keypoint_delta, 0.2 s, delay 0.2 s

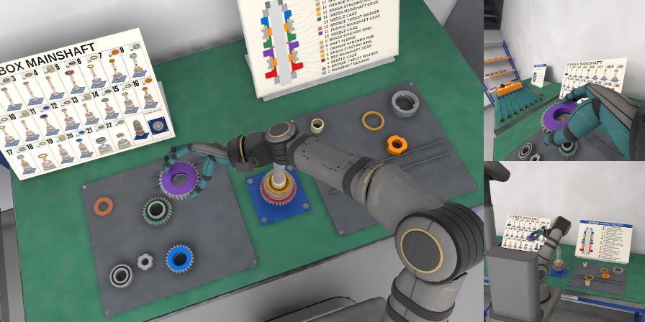R -156 747 305, -65 50 -57, -70 -10 71, 67, tips 12 2 105, 18 75 106, 2 88 105. Base. Camera 983, -5 91 42, 100 5 0

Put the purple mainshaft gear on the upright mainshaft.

R616488518467500526501502516t502525499i499487500m501487501
